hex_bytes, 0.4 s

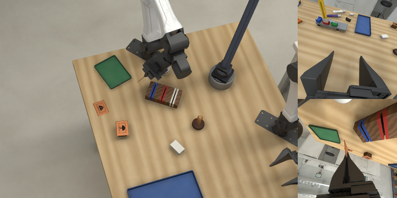R 64 1596 992, -63 76 -18, 64 37 -67, 1. L 509 1568 590, -76 54 -36, -40 5 92, 75. Camera 1696, 4 87 49, 100 -4 0

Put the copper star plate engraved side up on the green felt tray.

7F559A9EAB7E905864FFF800800800800800800000
